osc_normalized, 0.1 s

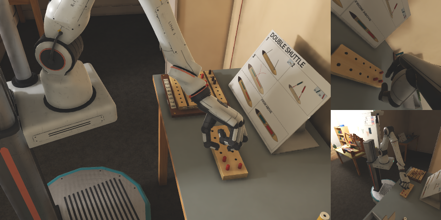R 446 -359 80, -21 -38 -90, 79 -61 7, 9, tips 25 45 155, 25 89 156, 9 61 105, -14 57 93, -30 56 84. Camera -36 -864 834, 35 67 -66, 89 -46 2

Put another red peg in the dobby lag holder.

[-0.001, -0.002, -0.006, 0.000, 0.000, 0.000, 0.87, 0.000, 0.000, 0.000, 0.000, 0.000, 0.000, 0.000, 0.000, 0.000, 0.000, 0.000, 0.000, 0.000, 0.000, 0.000]
